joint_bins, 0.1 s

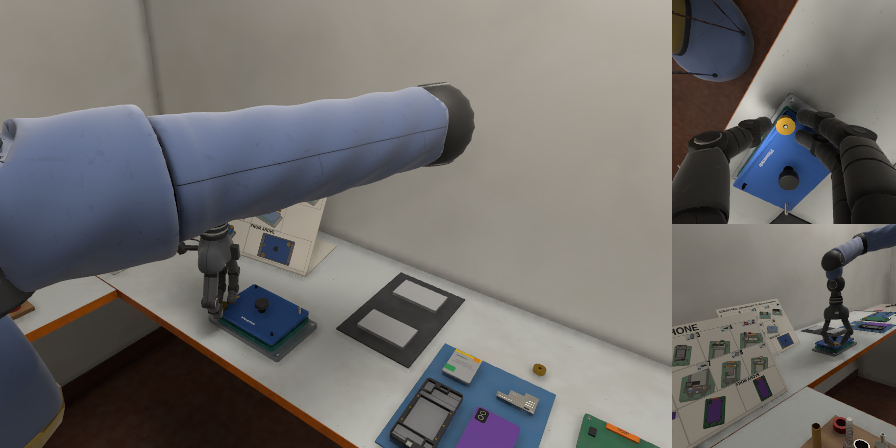R joints 90 30 -107 123 -76 -9 163, 576 -75 62, 0 0 -100, 95 32 0, 31, tips 0 -28 176, 15 26 178, -15 26 178. Torso joints 731. Base. Camera -61 -608 695, 82 34 -47, 40 -92 4

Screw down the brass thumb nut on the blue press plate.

128 128 128 128 128 128 128 53 128 128 128 128 128 128 128 127 128 128 128 128 128
